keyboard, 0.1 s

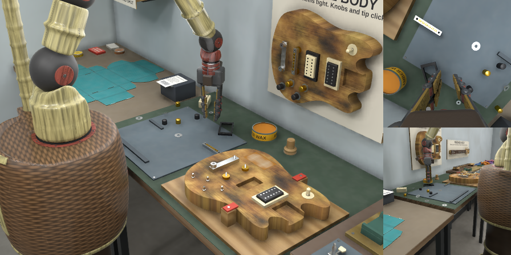R 55 804 1600, 0 100 -1, -94 1 34, 32. Base. Camera 1695, -1 47 88, 100 2 0

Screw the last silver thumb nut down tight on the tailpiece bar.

> d1 f5 w27 q3
